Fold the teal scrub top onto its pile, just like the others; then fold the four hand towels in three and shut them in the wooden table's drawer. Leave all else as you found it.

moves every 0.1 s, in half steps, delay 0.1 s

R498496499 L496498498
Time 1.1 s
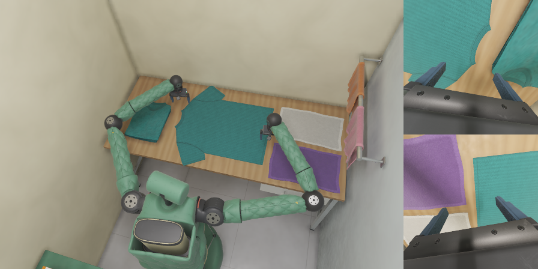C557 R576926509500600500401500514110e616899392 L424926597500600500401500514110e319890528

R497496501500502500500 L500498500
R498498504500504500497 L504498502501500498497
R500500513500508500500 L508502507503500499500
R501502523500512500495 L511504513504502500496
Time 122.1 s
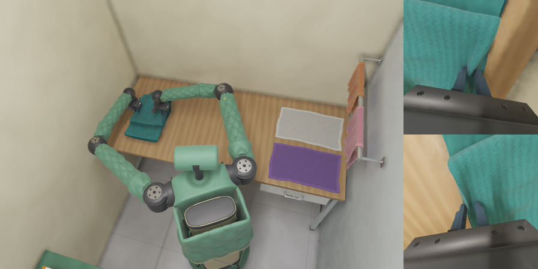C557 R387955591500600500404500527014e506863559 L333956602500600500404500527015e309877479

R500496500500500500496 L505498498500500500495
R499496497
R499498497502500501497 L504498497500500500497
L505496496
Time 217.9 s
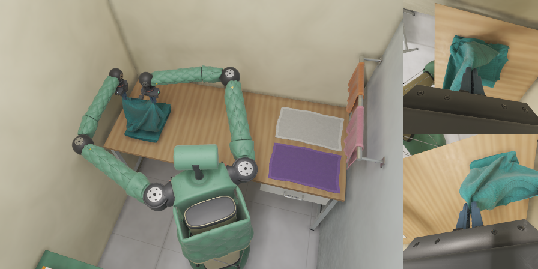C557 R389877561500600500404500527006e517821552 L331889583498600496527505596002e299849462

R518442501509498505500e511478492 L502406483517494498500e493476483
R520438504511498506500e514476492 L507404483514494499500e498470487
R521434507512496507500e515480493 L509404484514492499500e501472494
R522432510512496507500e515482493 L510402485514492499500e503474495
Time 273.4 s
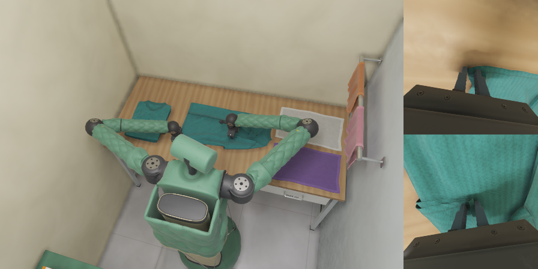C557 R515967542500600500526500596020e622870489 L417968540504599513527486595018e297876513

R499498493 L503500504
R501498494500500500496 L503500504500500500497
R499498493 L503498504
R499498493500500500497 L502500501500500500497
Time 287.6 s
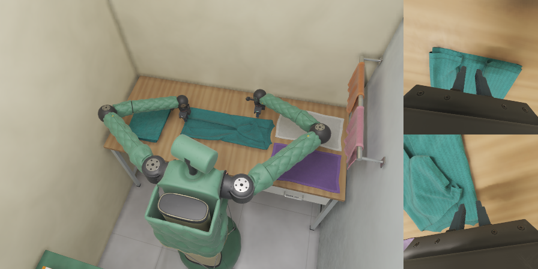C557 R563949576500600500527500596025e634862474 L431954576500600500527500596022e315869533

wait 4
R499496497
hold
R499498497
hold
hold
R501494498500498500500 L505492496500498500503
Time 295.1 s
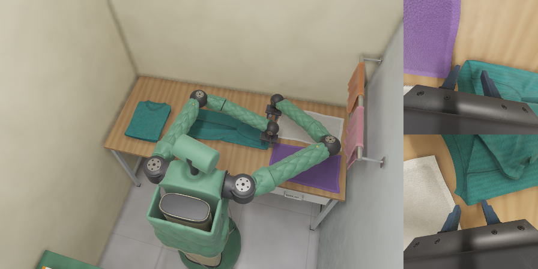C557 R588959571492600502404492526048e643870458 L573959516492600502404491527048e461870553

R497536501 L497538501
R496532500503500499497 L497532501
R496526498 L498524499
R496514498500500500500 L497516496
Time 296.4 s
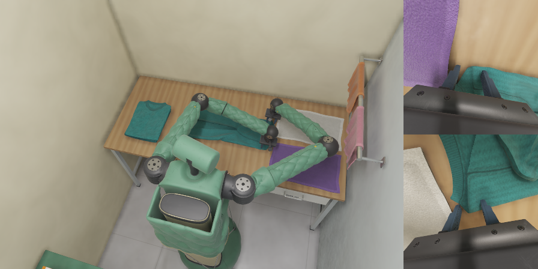C557 R587968571492600502404491526045e642873460 L573968516492600502404491527048e462876553

R491496500 L491496500
R491496500501500498490 L491496500500500500492
R493498501 L491498500
R493498501500500500495 L493498501500500500495
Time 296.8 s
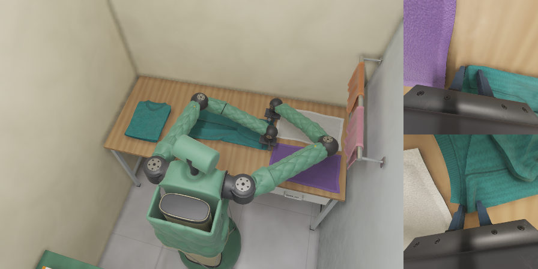C557 R586968572492600503404492526027e642873461 L571968516491600502404491527027e461875553

R493498501 L493498501
R494498499500500500494 L493498501500500500494
R491496500 L493498501
R491498500500500500494 L491498500500500500493
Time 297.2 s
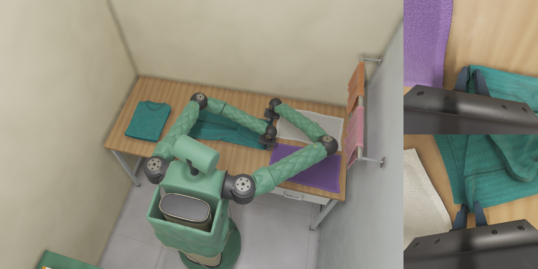C557 R585968572492600502404491527017e641873461 L570968517491600502404491527017e460875554

R491498500 L490498501
R493498501500500500496 L492498502501500498497
R493498501 L493498501
R491498500 L491498500500500500495
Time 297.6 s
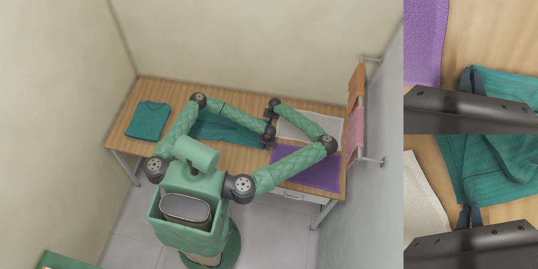C557 R584968572491600502404491526006e641873462 L569968517492600503404491527007e459875555

R491498500
R493498501 L493498501
hold
hold
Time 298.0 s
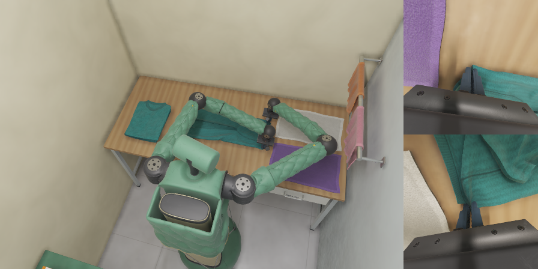C557 R583968572491600502404491526006e641873463 L568968517491600502404491527003e458875555

hold
R496498498
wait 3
R496494498 L496494498
R496490498 L496490498
R496484500 L496484498
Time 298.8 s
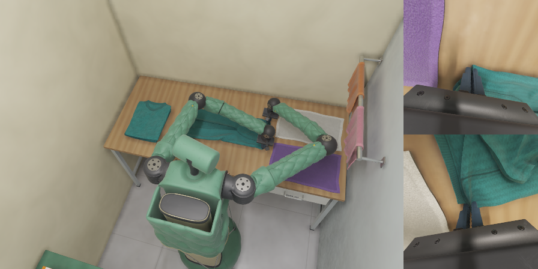C557 R583967572491600502404491526006e641873463 L568967517491600502404491527003e458875555

R496476500 L496478498
R496468498 L496468500
R495462497501500498495 L496460500e503484499
R491454500 L491454500e499478502
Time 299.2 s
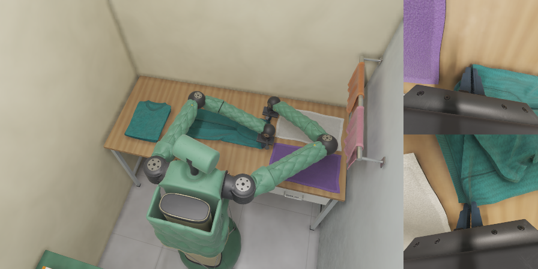C557 R582962572492600502404491526005e641870462 L567962517491600503404491527003e457871556

R488448500500500500500 L488450500
R486442501 L486444501
R482436504 L483436502
R477430504499500497500e489472519 L477432504499500497500
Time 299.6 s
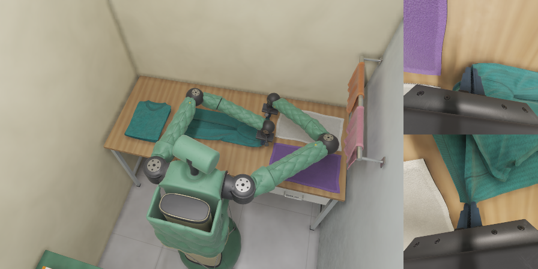C557 R579950573492600503404491526003e641867462 L564950518492600503404491527003e453864557

R472428505498500495500 L471428507498500495500
R463426509497500494500 L462426507497500494500
R456430510497500494500 L456430510497500494500e448474515
R449428513498500495500 L451430514498500495500
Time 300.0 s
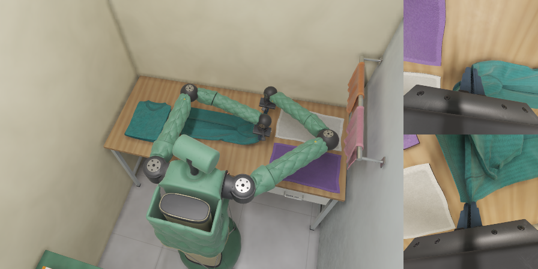C557 R573937574495600501404495527003e638859467 L558936519495600501404495527003e442856560

R445434513498500495500 L447434514498500495500
R442438514498500492500 L444438515497500494500
R439440517498500492500e461470554 L439440517497500494500
R430440519498500492500e454464559 L430442519498500492500
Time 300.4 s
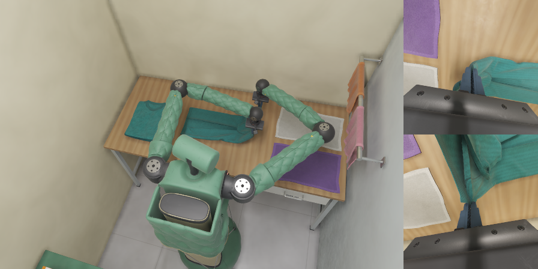C557 R562923578501600500404501527003e632851475 L547923523500600500404500527003e426850563

R422440521498500492500 L423440520498500492500
R415444522498500492500 L418446521498500492500
R414452524498500492500 L414452524497500494500e398490503
R411462524498500492500 L411464524497500494500e393498500
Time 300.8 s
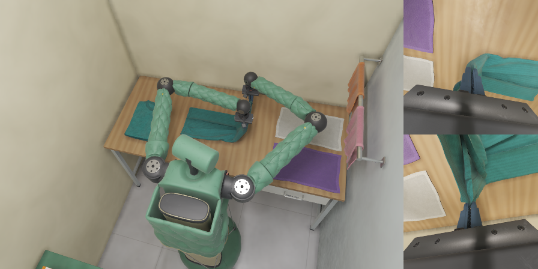C557 R542910583507600498404508527003e620843488 L527910528507600498404507527003e403846564

R409474525499500493500 L410474523498500492500
R407488524499500493500 L409486525498500492500
R404496525498500492500e417494573 L406494526498500492500
R405498528496500491500e411494572 L403498527498500492500
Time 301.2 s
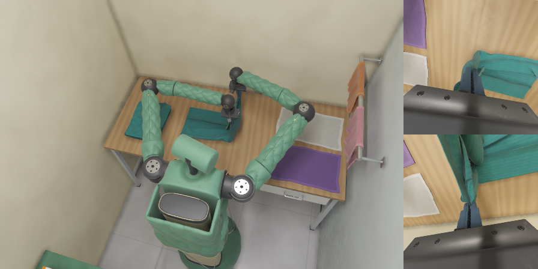C557 R523907589513599496405514527003e605839501 L508907534513599496405514527003e378848562

R401496526499500490500e403498572 L401498528498500492500
R402496524499500490500e404502566 L404498525498500492500
R404498525499500490500e398506565 L406498526496500491500
R409500525498500492500e396508561 L409500525496500491500
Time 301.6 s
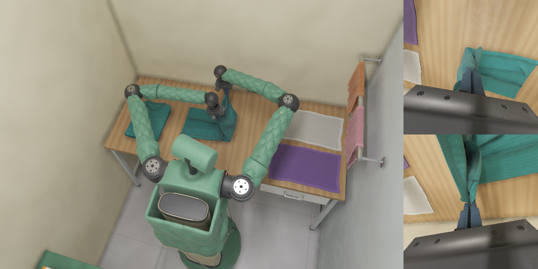C557 R501907595520598494406521526003e585837514 L486907540520598494406521527003e350854554

R413506525498500492500 L411506524498500492500
R413518525498500492500 L414518524498500492500e395534447
R415534522499500490500 L416534525498500492500e401540444
R418544521499498490500 L417544523498500492500e407546440
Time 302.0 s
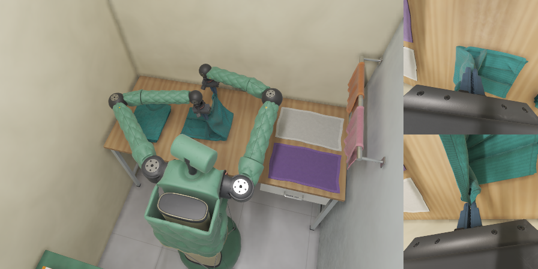C557 R481912600527596492408528526003e564839524 L466911546527596492408528526003e327860542

R420548520499498493500 L420550520498500492500e411542438
R429552518499500493500 L429552518498498492500
R436554517499500490500 L438552518498498492500
R444554515498500492500 L443552517499500493500
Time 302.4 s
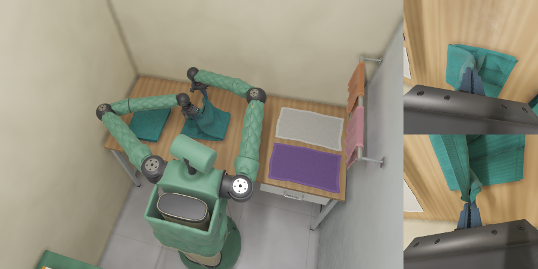C557 R466922604532594491409534525003e544846531 L451922549532594491409533525003e309868528

R449554513498500495500 L449554513499500493500
R455558512499500493500 L455558512498500495500
R458560509499500493500 L458560511498500495500
R464558508501500494500 L463558509499500493500e474520468
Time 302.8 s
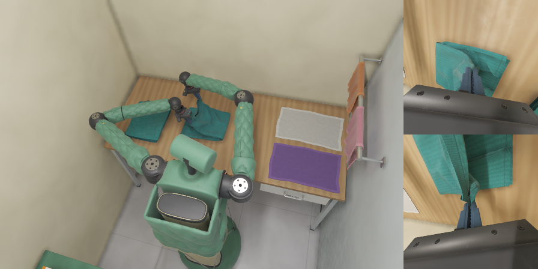C557 R455935607538592489411539525003e528855534 L440935553537592490411538525003e300874518

R467558507498500495500 L468558508499500493500e479518472
R475550504 L475552504e488514484
R483548502501498498500 L480548503499500497500
R489540503 L487538502
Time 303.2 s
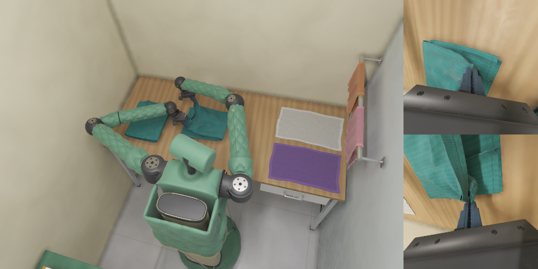C557 R448949609541591489413542524003e519864534 L433949555541591489413542525003e296877513

R488532500 L490532501
R491528500 L493528501
R494522499 L494522499
R496516498 L496516498
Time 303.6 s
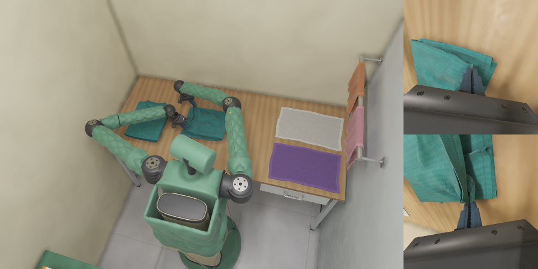C557 R445956610541591489413542524003e515869534 L430956555541591489413542525003e296879512

R499514497 L498514499
R501508498 L501508498
R501502498 L501502498
hold
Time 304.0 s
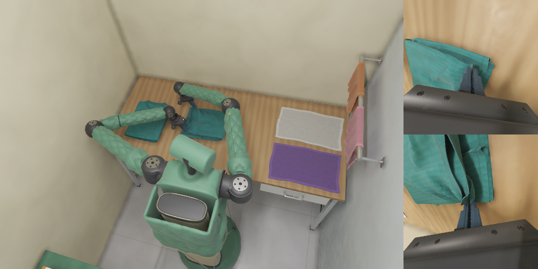C557 R445959610541591489413542524003e514871534 L430958556541591489413542525003e296880512

L502498496
hold
hold
R502498496498502499500
hold
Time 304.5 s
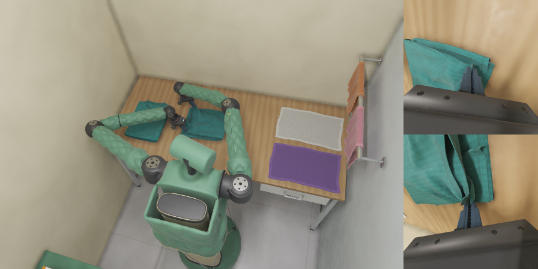C557 R445959610541590488413543524003e514871534 L430958556541591489413542525003e296880512

hold
L505496496
hold
hold
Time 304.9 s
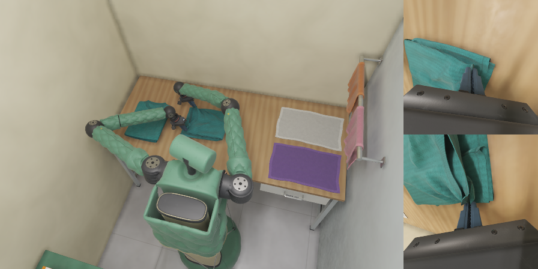C557 R445959610541590488413543524003e513871534 L431958555541591489413542525003e296880512

hold
L501498498
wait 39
R499496497 L499498497
R496498495 L497498496
R489500494502500501500 L491500495499500502500
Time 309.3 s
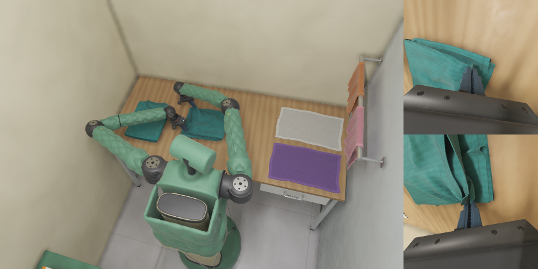C557 R445959610541590488413543524003e513871534 L430959556541591489413542525003e296880511

R485502494 L488502493501500503500
R481504494501500503500 L483506493501500503500
R478506495502500505500 L481506494501500503500
R481508494 L481506494502500505500
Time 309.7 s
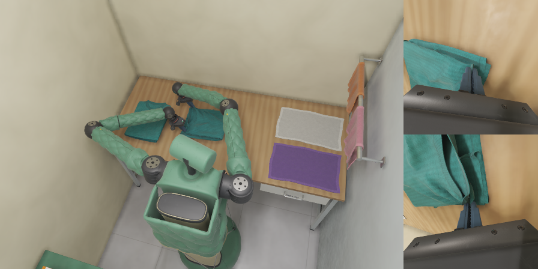C557 R440960610539591489412540525003e511873534 L426960555539591489412541525003e294880509

R482508495502498505510 L483506493503500506510
R487506495503498511505 L490506497503500511505
R493504496507500517505 L494506499505500516512
R498502499506500522500 L498504499506500522500
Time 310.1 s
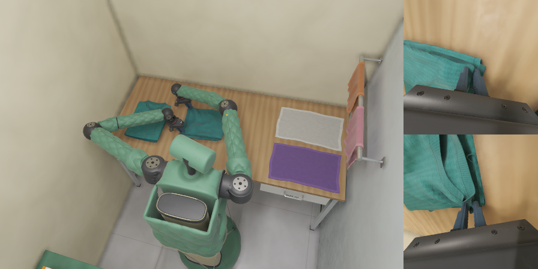C557 R437962609534594491410535525007e513874534 L424962554533594491410535525012e295880510

R498502499507500524515 L498502499507500524515e525494534
R494502499506500522500 L496502500506500522500
R491500500505500516500 L488500500507500517500
R478498502504500514500 L477500504504500514500
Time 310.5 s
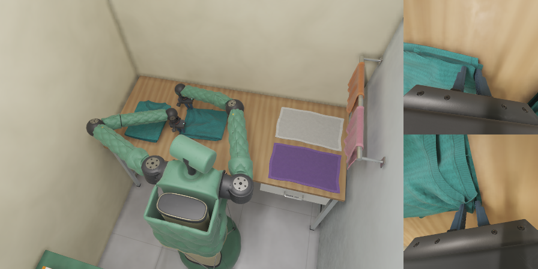C557 R436964610517598495405518526022e522875535 L422963555516599496405517527021e298879515

R467500502503500511500 L470500509501500510500
R461500504502500508500 L465500510502500508500
R463500505502500508500 L465498510502500508500
R470498504502500508500 L471498507502500508500
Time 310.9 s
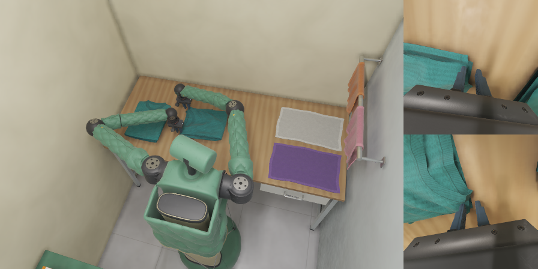C557 R428964611511599497404511526022e518878534 L415964557510599497404511527021e296878512

R481494501503500506505 L482496504502500508506
R492484498503500506500 L492488498503500506500
R500476496502500508511e495498502 L500476496503500506511
R504464493502500508500 L502464492502500508500
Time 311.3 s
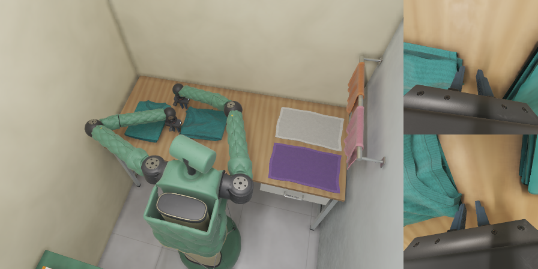C557 R425962611505600499404505526033e520877534 L412962558505600499404505527032e296877512

R505454491503500506505 L504454489502500508505
R507452488502500505500 L506452485502500505500
R509448484500500504505 L509450484501500503505
R516448479 L513448480
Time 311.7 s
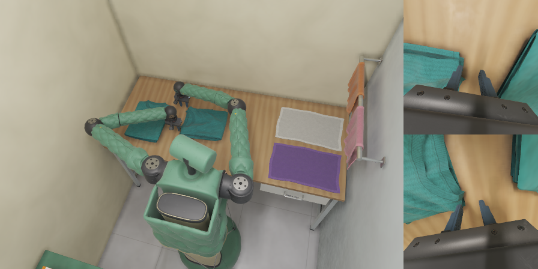C557 R426952609501600500404501526043e526871535 L413952555501600500404501527042e296875513

R523446471500500500504 L519446474499500502504
R524448468 L524448472e514486517
R526450469 L526450473500500500503e512482516
R523458471 L522458476
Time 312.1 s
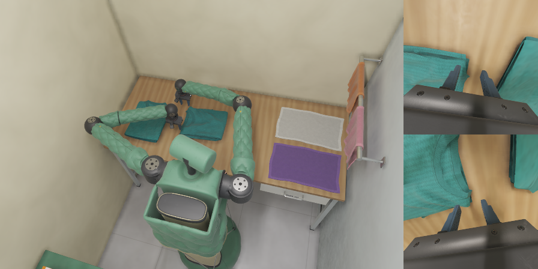C557 R430943604501600500404501526047e535863534 L417943551500600500404500527049e298871515

R518466476500500500503 L516468479
R514476483 L512476486
R508484489 L508484489
R504490493
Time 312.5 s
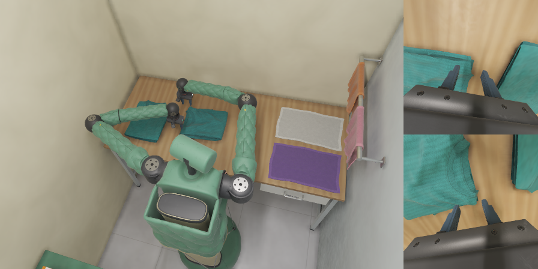C557 R434937600501600500404501526050e540860533 L420937547500600500404500527049e299870516

hold
hold
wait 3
R506498497
hold
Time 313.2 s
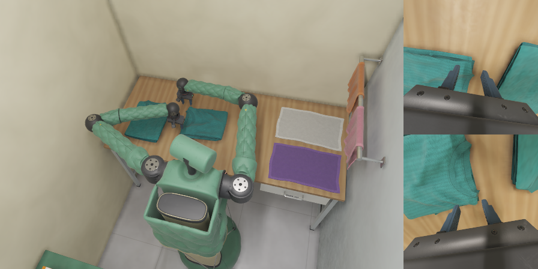C557 R434937600501600500404501526050e540860533 L420936547500600500404500527049e299870516

hold
R502496496
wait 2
R502500501 L503500499
R501504503500500500503 L503504504500500500504
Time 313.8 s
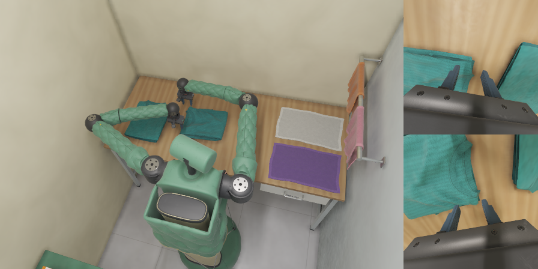C557 R435937600501600500404501526050e541860533 L420936547500600500404500527049e299870516

R501512507499500497500 L504514509499500497500
R500522512498500495500 L506522515499500493506
R499530515498500492500 L507530517498500492500
R499534515499500490505 L506534519498500492503
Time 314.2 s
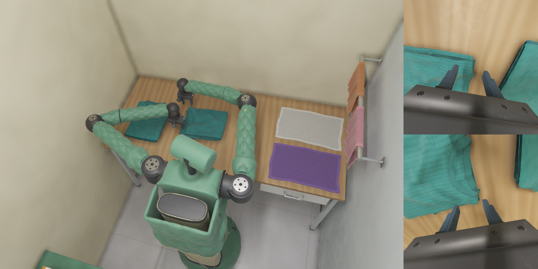C557 R434942603505600499404505526053e536863534 L421942551504600499404505527055e299872516

R501534514498500492500 L507534517498500492500
R503534511498500492500 L507534515499500490500
R504534509499500490500 L508536511499500490500
R502534505499500490503 L505534507498500492504
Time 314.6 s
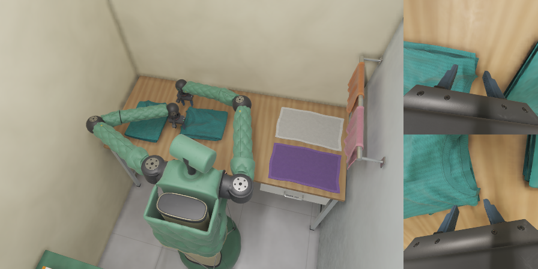C557 R434950606512599497404512526058e529867534 L422950555511599497404512527058e299875516

R503538504499500493500 L504536505498500492500
R504538502500500496500 L504536502e504510505
R504536500 L504538500
R505536498500500500500 L506538501
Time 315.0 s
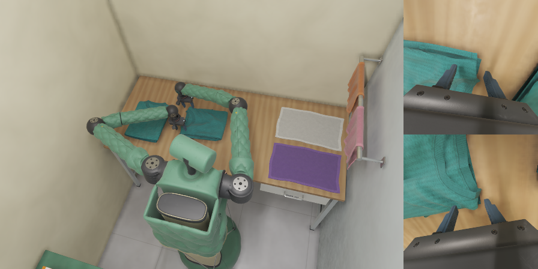C557 R435958607515599496405516526061e525872535 L422958556515599496405516527062e299878516

R506534497 L505536498
R505532496 L505532498
R504524497 L504524497
R504514497 L504514497
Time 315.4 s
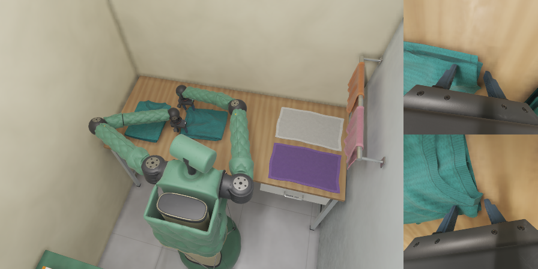C557 R435966607515599496405516526061e524876534 L423966556515599495405515527062e300880517

R502506496
L502500496
hold
hold
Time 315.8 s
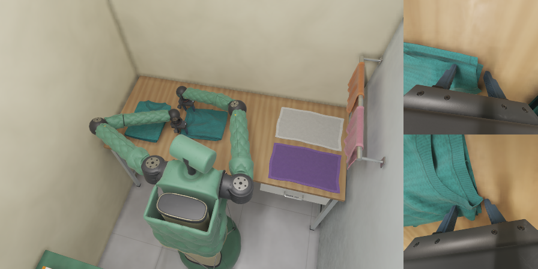C557 R436967607515599496405516526061e524876534 L423967556515599496405515527062e301881518

R505502496500500500493 L504500497498500499493
R507502495500500500486 L506500497498500499486
R510502494 L509500496
R509502496498500499490 L512500495501500498487
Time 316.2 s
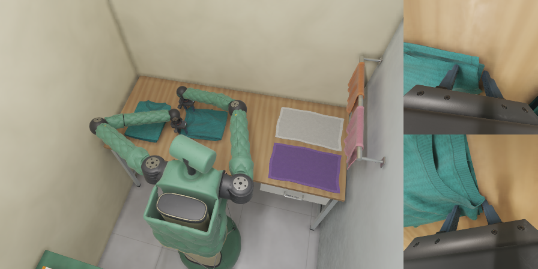C557 R436967607515599496405516526047e525876534 L424967556515599495405515527048e301881518

R507502495 L509498496
R507500495500500500490 L506498497500500500490
R509500496502500501490 L507498495500500500490
R507502495502500501494 L507498495500500500495
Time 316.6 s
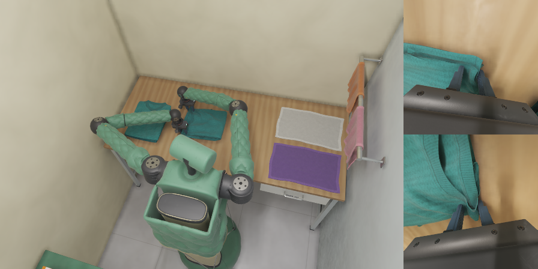C557 R438967607516599496405516527027e526876534 L426967555516599496405516527027e302881519

R507502495 L506498497
R507502495500500500492 L506498497499500502492
R507502495 L507498495
R507502495499500502492 L507500495500500500492
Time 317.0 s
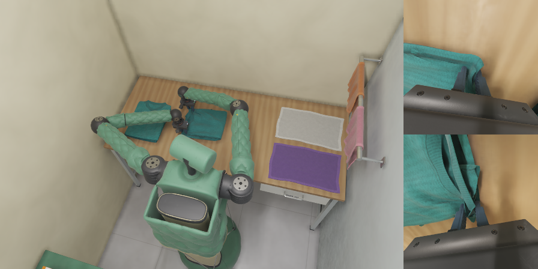C557 R439967606516599496405516527015e527876534 L427967555515599495405516527014e303881520

R507502495 L507500495
R510504494500500500493 L506500497500500500494
R510502494 L507500495
R509502496502500501495 L507502495499500502495
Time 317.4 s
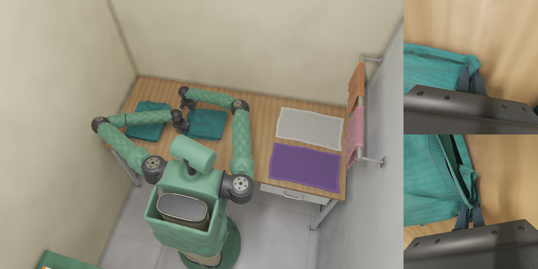C557 R440967606516599495405516526010e529875534 L428967555516599496405517527009e303882521

R509502496502500501495 L507500495499500502495
R509502496 L507500495
hold
R505504496
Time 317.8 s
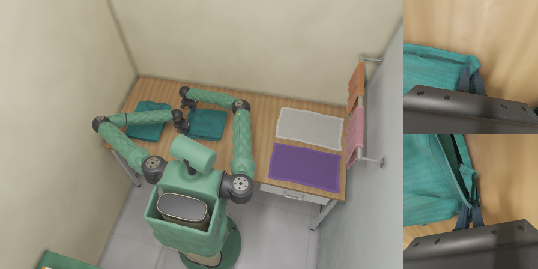C557 R441966606515599496405516527008e530875534 L429967555515599496405516527008e304882522

hold
hold
hold
R504490497 L503488495
R504476497 L503472495e503488504
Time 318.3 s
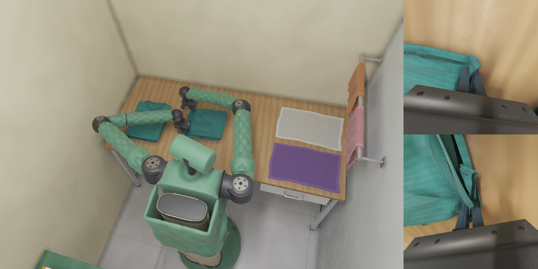C557 R442965606515599496405516527008e531875534 L429965554515599495405516527008e304882521

R505460496 L505458496
R503448495 L505448496
R503442495 L503444495
R505446496 L503446495
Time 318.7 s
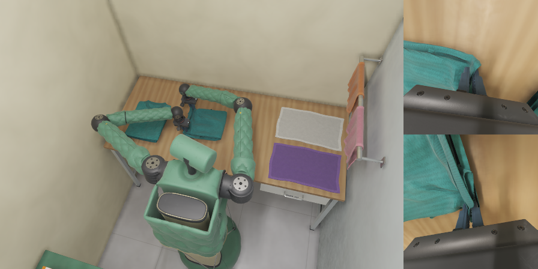C557 R442955605515599496405516527007e533869534 L430955554515599495405516527008e303878521

R504452497 L504454497
R504462497 L504462497
L504480497
R501492498
